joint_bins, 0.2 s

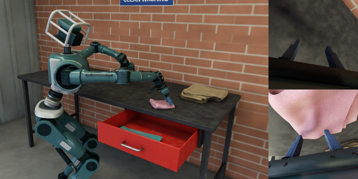R joints 94 21 -103 61 78 -59 -134, 692 -145 836, 49 1 -87, -2 100 0, 60. L joints 120 57 -121 114 -116 82 -53, 513 344 911, 47 40 -79, 86 -42 30, 70. Torso joints 270. Base. Camera 172 -1599 1377, 18 94 -29, 98 -18 3

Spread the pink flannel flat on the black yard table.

136 131 126 136 132 124 131 138 128 128 128 128 128 128 128 161 128 128 128 128
